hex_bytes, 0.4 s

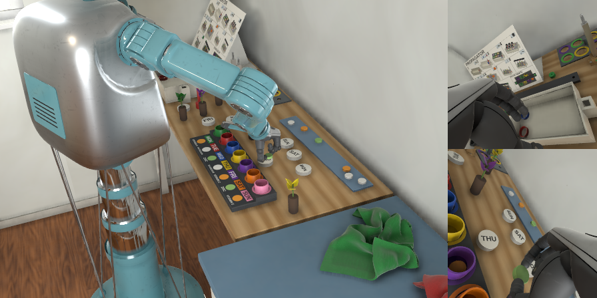R 67 899 1407, 0 100 0, 65 -1 76, 10, tips 18 28 107, 18 63 108, 6 44 69. L -353 739 2036, 0 100 0, -66 0 -75, 47, tips 15 -16 125, 21 -78 126, 4 -78 126. Base. Camera 983, -4 52 85, 100 8 0

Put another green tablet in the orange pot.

8FC60792580C7F46B2ED980080080080080080080080080080080080080080080082C800800800800800800800800800800800800
